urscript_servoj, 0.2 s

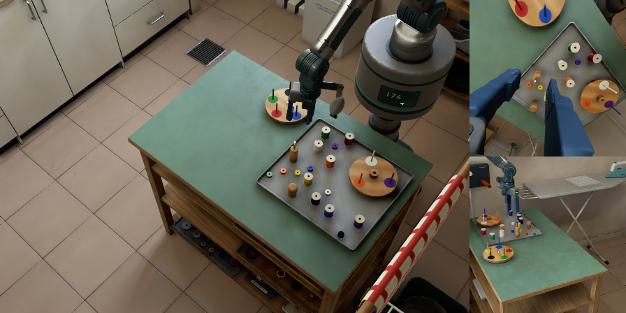R joints 35 31 102 0 47 -36, 476 -309 1021, -1 1 -100, -2 100 1, 48. Torso joints 247. Base. Camera 1568 -211 2331, -55 -18 -81, -26 96 -4
servoj([0.6059, 0.5449, 1.7846, -0.0007, 0.8253, -0.6259])
rq_move(120)
set_torso([0.247])
set_base([0.000, 0.000, 0.0000])

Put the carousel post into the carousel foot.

servoj([0.5915, 0.6437, 1.7068, -0.0001, 0.7936, -0.6183])
rq_move(135)
